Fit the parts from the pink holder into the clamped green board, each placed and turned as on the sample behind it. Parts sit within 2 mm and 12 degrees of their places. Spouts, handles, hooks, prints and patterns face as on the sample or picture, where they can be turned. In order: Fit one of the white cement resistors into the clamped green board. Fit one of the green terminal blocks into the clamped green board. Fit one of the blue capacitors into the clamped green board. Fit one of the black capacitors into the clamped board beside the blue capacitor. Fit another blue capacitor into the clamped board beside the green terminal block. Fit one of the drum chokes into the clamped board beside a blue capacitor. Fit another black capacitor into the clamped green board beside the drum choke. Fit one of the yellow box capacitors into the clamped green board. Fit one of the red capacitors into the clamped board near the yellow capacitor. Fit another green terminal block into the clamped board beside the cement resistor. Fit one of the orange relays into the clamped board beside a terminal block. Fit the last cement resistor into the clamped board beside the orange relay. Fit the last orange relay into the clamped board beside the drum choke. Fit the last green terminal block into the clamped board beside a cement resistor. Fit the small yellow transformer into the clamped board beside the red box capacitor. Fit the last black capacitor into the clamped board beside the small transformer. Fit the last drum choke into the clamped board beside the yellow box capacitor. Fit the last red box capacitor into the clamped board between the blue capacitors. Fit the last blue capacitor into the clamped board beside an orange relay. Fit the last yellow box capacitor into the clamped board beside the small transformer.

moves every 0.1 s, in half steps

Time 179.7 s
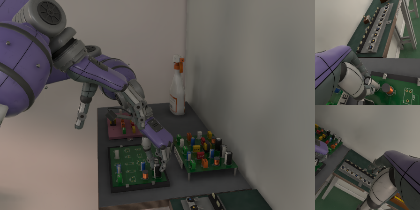C521 R476565394500600500599500517096t515488623i521606624m504606625r487607622e431556328 L498624447503600501420502559006t515468623i515439625m507454563r490456556e438566524

L501492498t502477491i505525489
L500486500t502477492i504524490
L500486500t502478492i504523490
hold
Lt507480493
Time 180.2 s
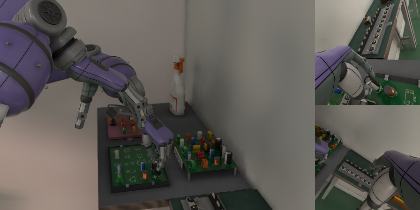C521 R476564394500600500599500517096t515488623i521606624m504606625r487607622e431556328 L499622447502600501420501559002t509465622i527442625m507454563r490456556e438565524

Lt511484495i492518492
Lt513491498i491511495m500500499
Lt512493499i493509497
L498500499500496500500i499509497
L500500500501490498500t501489497
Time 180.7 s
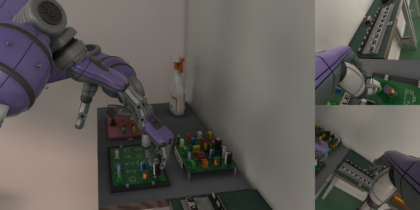C521 R476565394500600500599500517096t515488623i521606624m504606625r487607622e431556328 L498622447502600501418501558008t520470624i516439625m507454562r490456556e438565524

L500500500499482497500t499489497m500500501e499486497
L500500500499474497500t498488497i501510497
L499500502499468497500i501511497
L499500502499468497500t499488496
L499500502499468497500i502512496
